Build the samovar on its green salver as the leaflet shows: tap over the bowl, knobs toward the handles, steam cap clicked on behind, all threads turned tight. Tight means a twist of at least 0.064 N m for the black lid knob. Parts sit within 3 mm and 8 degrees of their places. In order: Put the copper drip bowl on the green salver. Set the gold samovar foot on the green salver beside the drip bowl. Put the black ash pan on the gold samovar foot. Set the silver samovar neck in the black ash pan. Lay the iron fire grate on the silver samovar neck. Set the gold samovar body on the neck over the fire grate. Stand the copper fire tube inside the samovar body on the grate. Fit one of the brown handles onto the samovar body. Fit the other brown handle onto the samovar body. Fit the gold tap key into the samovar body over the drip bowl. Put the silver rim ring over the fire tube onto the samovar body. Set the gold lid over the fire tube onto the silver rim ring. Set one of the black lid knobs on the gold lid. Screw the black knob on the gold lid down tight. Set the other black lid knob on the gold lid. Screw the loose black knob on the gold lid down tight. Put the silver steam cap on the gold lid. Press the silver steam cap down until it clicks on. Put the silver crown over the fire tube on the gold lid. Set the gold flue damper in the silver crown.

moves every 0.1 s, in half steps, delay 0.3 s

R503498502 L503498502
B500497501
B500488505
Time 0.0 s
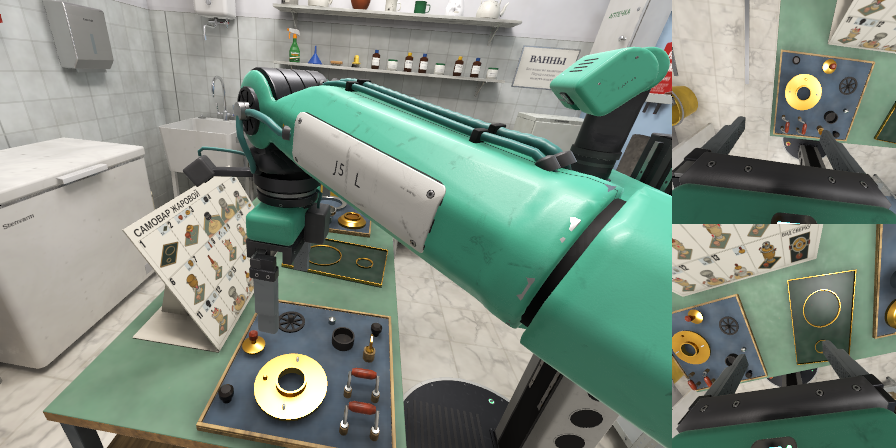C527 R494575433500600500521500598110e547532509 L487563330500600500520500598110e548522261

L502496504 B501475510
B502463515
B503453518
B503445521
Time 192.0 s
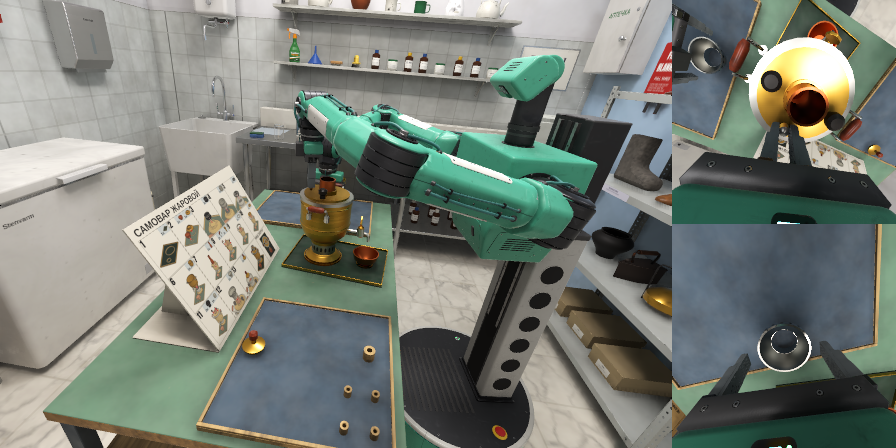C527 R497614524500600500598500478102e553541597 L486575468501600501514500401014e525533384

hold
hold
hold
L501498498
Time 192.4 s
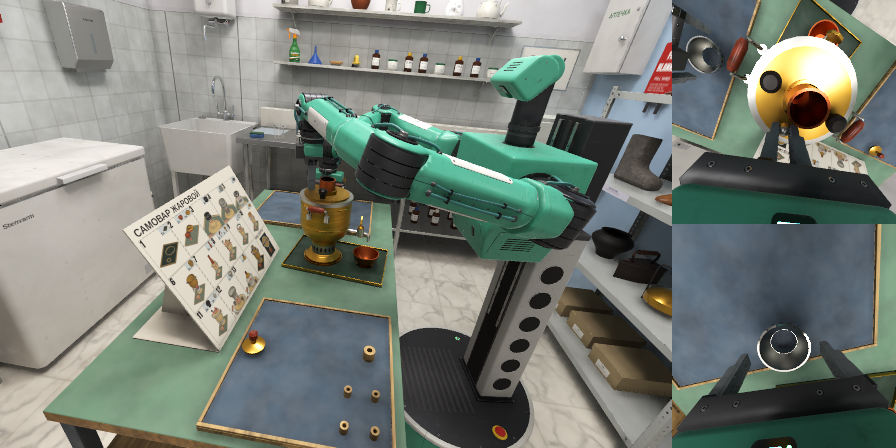C527 R497614524500600500598500478102e553541597 L486577468501600501514501401014e525533383

hold
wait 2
L502500497502500501510
hold
L501500498500500500500
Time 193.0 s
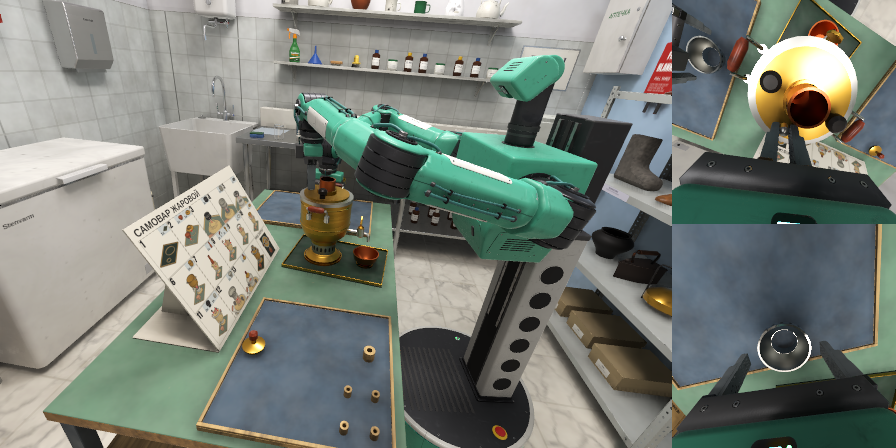C527 R497614524500600500598500478102e553541597 L486577468501600501514500401014e525534384

hold
hold
L504492498
L506484499
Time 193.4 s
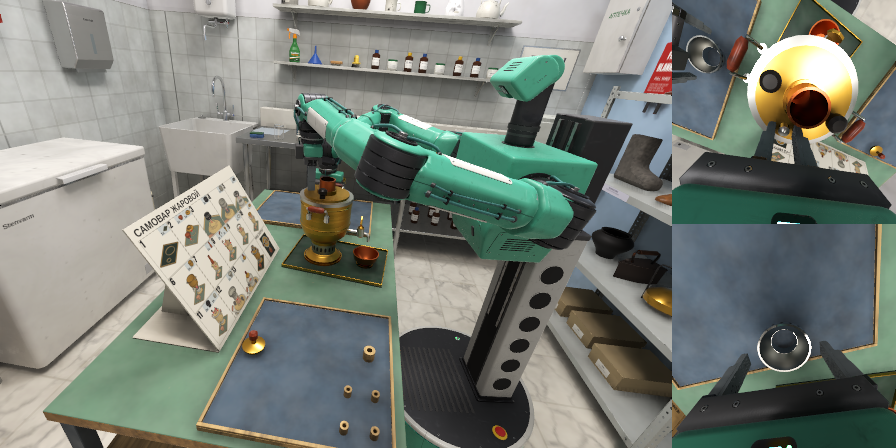C527 R497614524500600500598500478102e553541597 L486577468501600501514501401024e525534383

L506482499
L504484498
L502488497
L501494498
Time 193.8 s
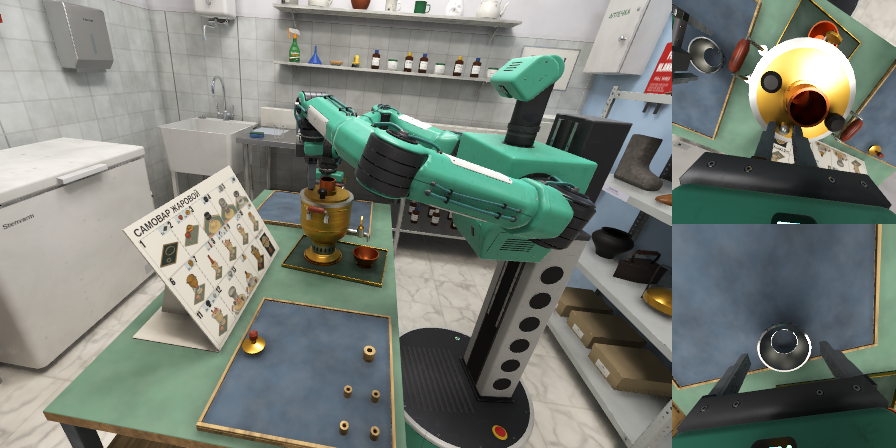C527 R497614524500600500598500478102e553541597 L486575468501600501514501401024e525533384

hold
hold
L502498497500500500476
hold
hold
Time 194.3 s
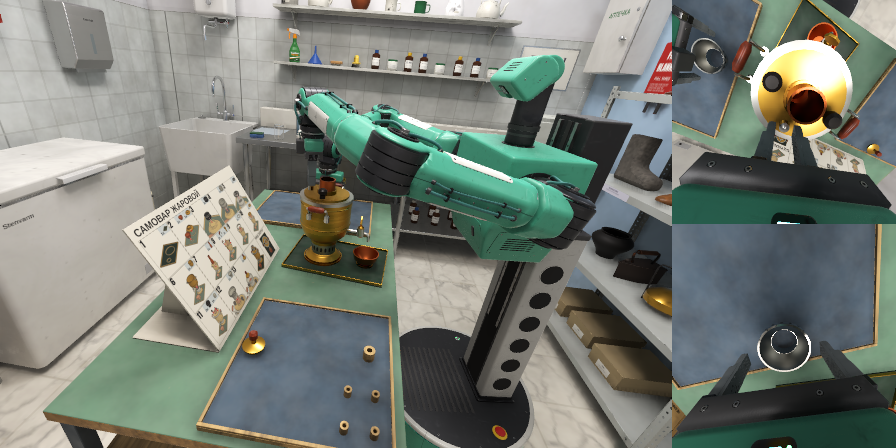C527 R497614524500600500598500478102e553541597 L486573468501600501514501401024e525532384

hold
hold
L504502498
L502506497
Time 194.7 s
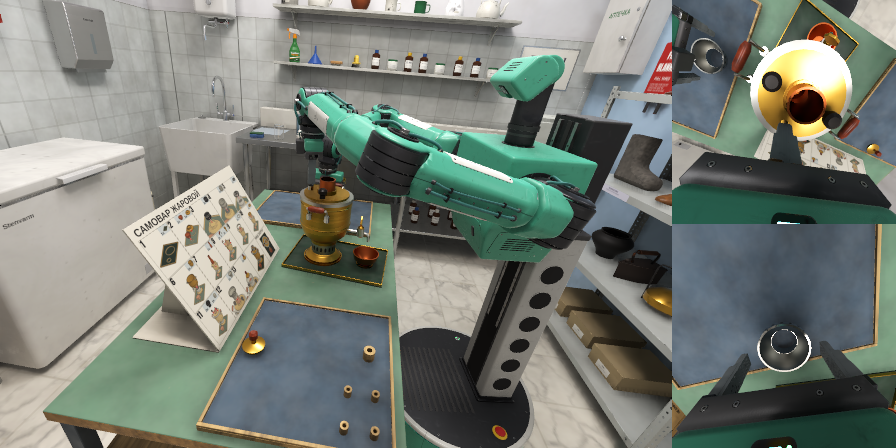C527 R497614524500600500598500478102e553541597 L486573468501600501514501401000e525532384

L502510497
L502514497
L502522497
L501530498
L501534498
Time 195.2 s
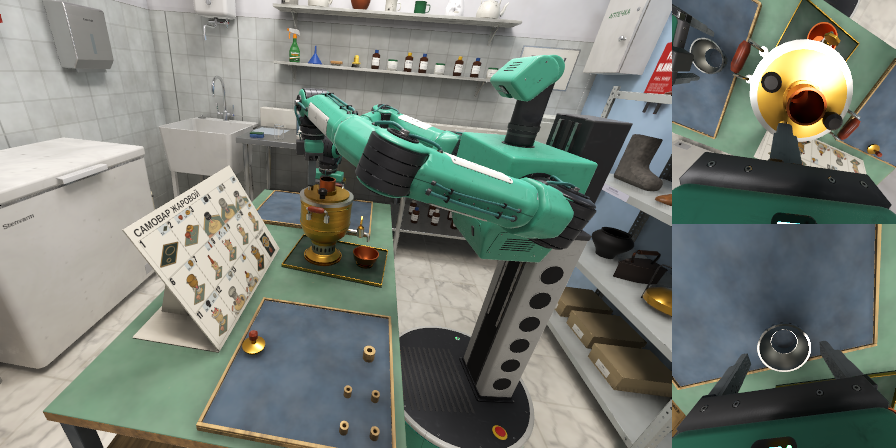C527 R497614524500600500598500478102e553541597 L486574468501600501514501401000e525533384

L501536498
L501538498
hold
L502528497
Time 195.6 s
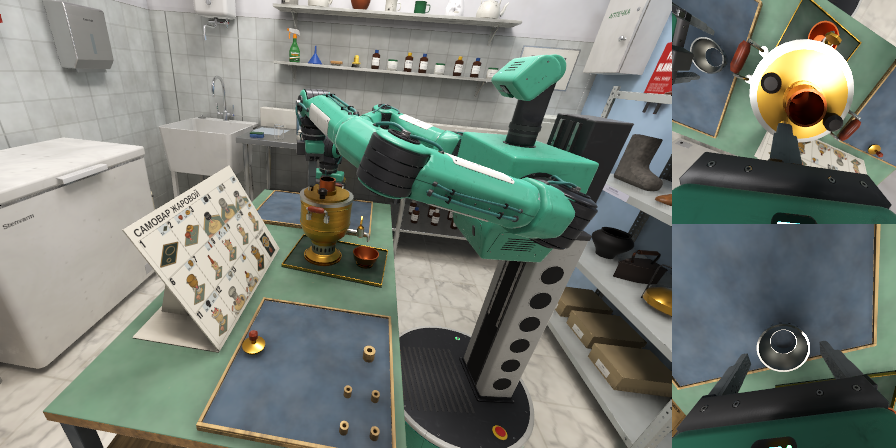C527 R498614524500600500598500478102e552541597 L487574468500600501514501401000e525533383

L502516497e499502502
L501506498
L502496497
L502494497
hold
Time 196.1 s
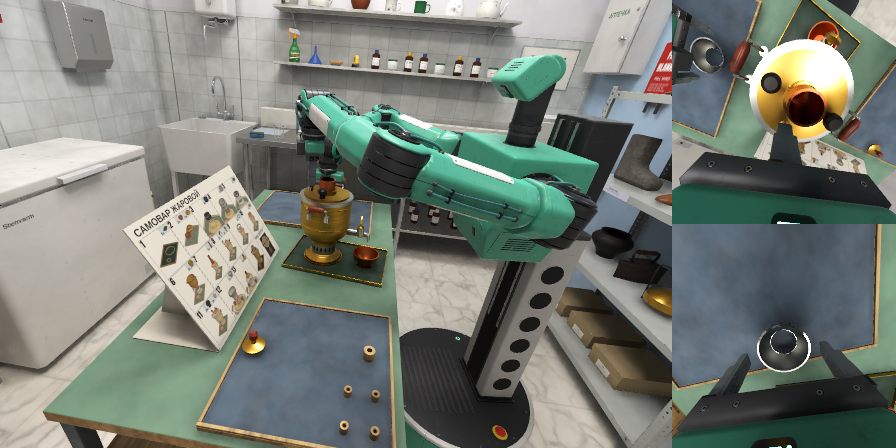C527 R497614524500600500598500478102e552542597 L487574468500600501514501401000e525533383

hold
hold
L501496498500500500524
L501498498
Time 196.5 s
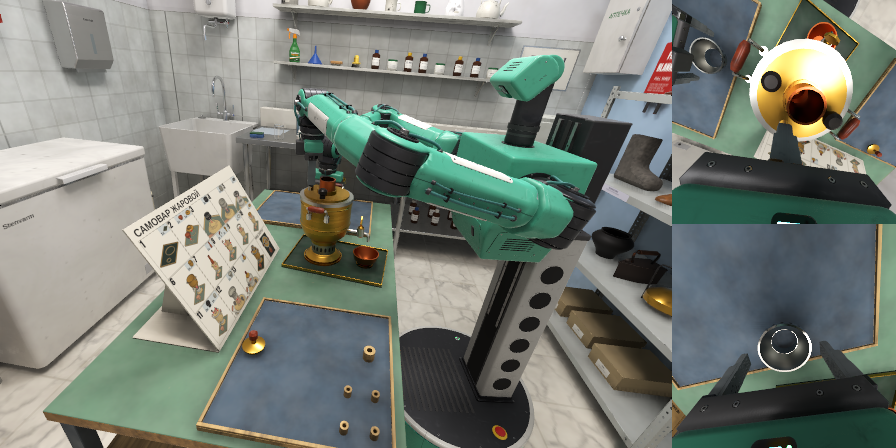C527 R497614524500600500598500478102e553541597 L486574468501600501514501401000e525532384

hold
hold
hold
L502504497
